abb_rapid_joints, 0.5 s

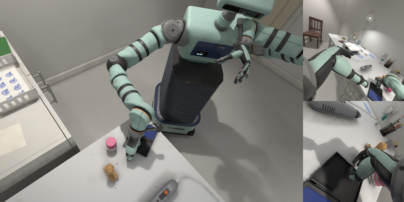R joints 68 64 -38 88 80 -96 83, 663 -333 0, -13 4 -99, 93 -34 -14, 7, tips 14 25 91, 15 53 92, 5 36 63. L joints 132 48 -63 139 100 -129 -139, 444 -41 316, 51 -75 -42, -83 -55 -3, 81, tips 13 10 103, 18 -89 104, 3 -89 105. Torso joints 90. Camera 909 -334 719, -58 7 -81, -6 99 13
T_ROB_R: MoveAbsJ [67.8,63.6,-37.6,88.4,80.1,-96.4,83.4], vmax, fine, tool0;
T_ROB_R: g_MoveTo 7.1;
T_ROB_R: Set_thumb [14.2,25.2,90.8];
T_ROB_R: Set_index [14.8,53.3,91.8];
T_ROB_R: Set_middle [5.0,36.5,62.6];
T_ROB_L: MoveAbsJ [131.7,47.5,-63.4,139.2,99.8,-129.4,-139.3], vmax, fine, tool0;
T_ROB_L: g_MoveTo 80.6;
T_ROB_L: Set_thumb [12.7,10.3,103.3];
T_ROB_L: Set_index [17.8,-89.0,104.3];
T_ROB_L: Set_middle [3.4,-89.5,105.3];
Set_torso [90.1];

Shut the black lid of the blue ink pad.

T_ROB_R: MoveAbsJ [67.7,63.5,-37.6,88.4,80.2,-96.4,83.4], vmax, fine, tool0;
T_ROB_R: g_MoveTo 0.5;
T_ROB_R: Set_thumb [14.9,29.4,90.8];
T_ROB_R: Set_index [16.3,43.8,91.7];
T_ROB_R: Set_middle [5.7,36.6,62.3];
T_ROB_L: MoveAbsJ [131.8,47.5,-63.4,139.2,99.9,-129.4,-139.3], vmax, fine, tool0;
